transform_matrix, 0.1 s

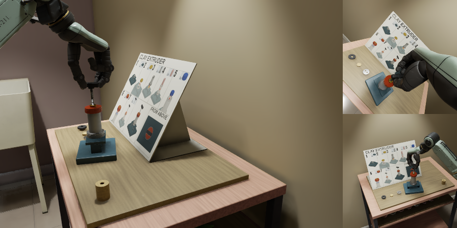R 435 398 234, 0 0 -100, 83 56 0, 26, tips 20 34 148, 30 79 150, 8 79 150, -13 48 79. Camera 544 -419 376, 14 95 -29, 99 -15 -1
matrix: -0.559 0.829 0.000 0.435 0.829 0.559 -0.002 0.398 -0.001 -0.001 -1.000 0.234; gripper: 0.026; thumb: 0.020 0.034 0.148; index: 0.030 0.079 0.150; middle: 0.008 0.079 0.150; ring: -0.013 0.048 0.079

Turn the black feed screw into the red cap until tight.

matrix: -0.515 0.857 0.000 0.435 0.857 0.515 -0.002 0.398 -0.002 -0.001 -1.000 0.234
